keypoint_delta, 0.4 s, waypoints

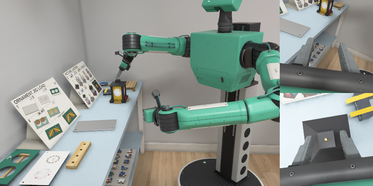R -184 445 1673, -54 84 7, 11 -1 99, 50. L 26 406 936, -27 20 94, 96 -1 28, 47. Base. Camera 637, -2 33 94, 100 5 0

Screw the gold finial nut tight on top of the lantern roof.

R521450572536513468506512482 L500500500 B500500500
